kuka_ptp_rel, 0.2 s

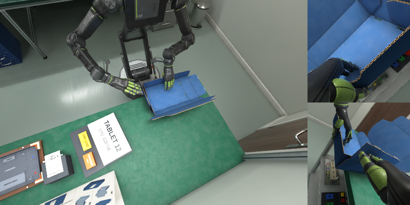R joints 22 56 -22 97 96 -61 -50, 464 -272 885, 11 20 -97, 48 85 23, 30, tips 55 104 74, 27 144 97, 4 154 102, -17 142 101, -39 123 85. L joints 38 19 -58 104 18 -87 52, 458 27 820, -9 1 -100, -98 15 9, 52, tips 24 -41 125, 21 -106 124, 5 -110 122, -12 -107 122, -28 -104 103. Torso joints 431. Base. Camera 918 -349 1740, -32 23 -92, 37 92 10

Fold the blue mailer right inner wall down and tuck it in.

R: PTP_REL {A1 7.79, A2 -3.46, A3 -4.13, A4 -1.85, A5 -2.52, A6 -6.18, A7 1.20}
R: GRIP(29.7)
R: SET_index({index_x 0.4, index_y -0.2, index_z -0.8})
R: SET_ring({ring_x 0.7, ring_y -0.1, ring_z 0.1})
L: GRIP(36.8)
